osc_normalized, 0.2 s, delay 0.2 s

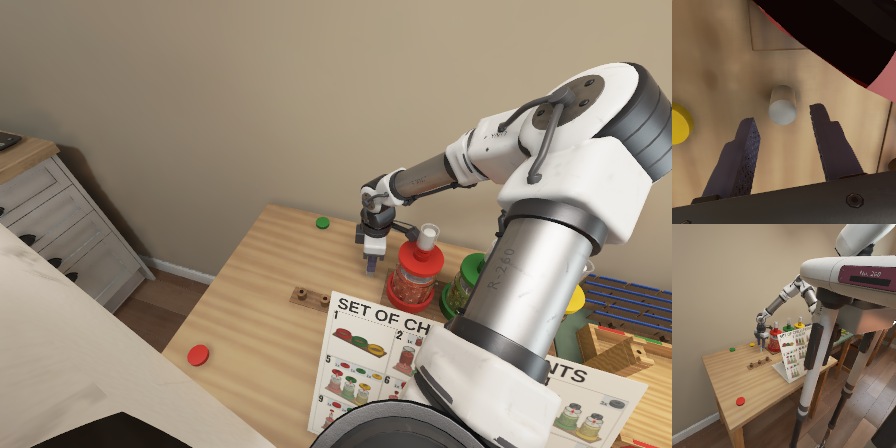R 674 194 61, 1 0 -100, -91 -41 -1, 40. Base. Camera 239 41 670, 59 35 -73, 51 -86 0

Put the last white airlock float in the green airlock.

[0.001, -0.003, -0.047, -0.001, 0.000, -0.012, 0.65, 0.000, 0.000, 0.000]
